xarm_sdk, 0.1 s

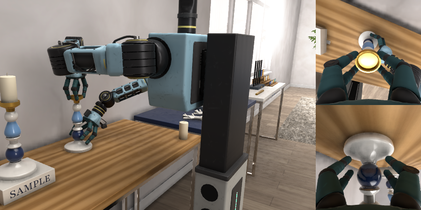R 560 36 50, 12 69 -71, -98 17 0, 74, tips 19 -45 131, 19 45 131, -19 45 131, -19 -45 131. L 560 44 245, 0 0 -100, 34 -94 0, 40, tips 19 27 130, 19 -29 131, -19 -29 131, -19 27 131. Base. Camera -386 826 485, 54 -81 -23, -83 -56 3
right.set_servo_cartesian([559.9, 36.2, 50.4, -180.0, 44.8, -100.0])
right.set_gripper_position(562)
right.move_thumb(18.9, -44.7, 130.8)
right.move_index(18.6, 45.3, 130.9)
right.move_middle(-18.6, 45.3, 130.8)
right.move_ring(-18.6, -44.8, 131.3)
left.set_servo_cartesian([560.0, 44.3, 245.0, -180.0, 0.0, 19.9])
left.set_gripper_position(308)
left.move_thumb(19.1, 27.4, 130.4)
left.move_index(18.6, -29.2, 130.7)
left.move_middle(-18.6, -28.7, 130.9)
left.move_ring(-18.6, 27.4, 130.9)
base.move(0.0, 0.0, 0.0)

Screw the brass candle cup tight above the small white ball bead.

right.set_servo_cartesian([560.2, 35.8, 47.1, -180.0, 44.8, -100.0])
right.move_thumb(18.9, -45.4, 130.5)
right.move_index(18.6, 45.4, 131.2)
right.move_middle(-18.6, 45.8, 130.9)
right.move_ring(-18.6, -45.6, 131.2)
left.set_servo_cartesian([560.2, 44.6, 243.7, -180.0, 0.1, 3.1])
left.set_gripper_position(196)
left.move_thumb(18.5, 16.4, 127.4)
left.move_index(18.6, -10.6, 125.9)
left.move_middle(-18.6, -8.9, 125.4)
left.move_ring(-18.6, 9.1, 125.4)
base.move(-0.2, 0.1, 0.0)
